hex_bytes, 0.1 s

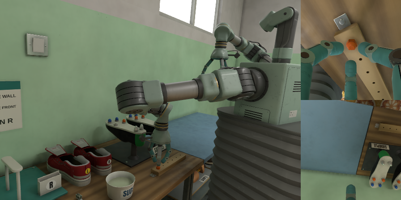R 372 40 1130, 0 100 0, -86 0 -51, 142, tips 0 -82 147, 71 41 147, -71 41 147. L 65 426 854, 0 100 -1, -82 1 57, 25, tips 0 20 146, 18 -10 146, -18 -10 147. Base. Camera 483, 1 17 99, 100 -6 0

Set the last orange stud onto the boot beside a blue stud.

800800800800800800000800800800800800800800800800801801860800800800D37800800800800800800800800800800800800
